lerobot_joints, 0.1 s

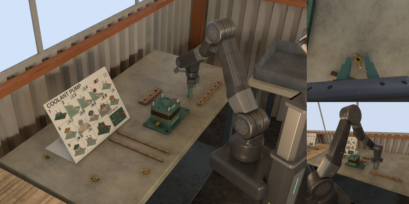R joints 7 43 86 0 52 -53, 556 -125 26, 0 0 -100, 73 -69 0, 30. Torso joints 444. Base. Camera -678 1226 1169, 63 -55 -55, -65 -76 1
{"j1.pos": 6.9, "j2.pos": 42.8, "j3.pos": 85.7, "j4.pos": 0.0, "j5.pos": 51.5, "j6.pos": -53.4, "grip.pos": 28, "t1.pos": 443.8, "forward.pos": 0.0, "left.pos": 0.0, "turn_left.pos": 0.0}

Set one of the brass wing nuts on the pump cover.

{"j1.pos": 6.9, "j2.pos": 43.8, "j3.pos": 86.1, "j4.pos": 0.1, "j5.pos": 50.0, "j6.pos": -53.5, "grip.pos": 28, "t1.pos": 443.9, "forward.pos": 0.1, "left.pos": 0.0, "turn_left.pos": 0.0}
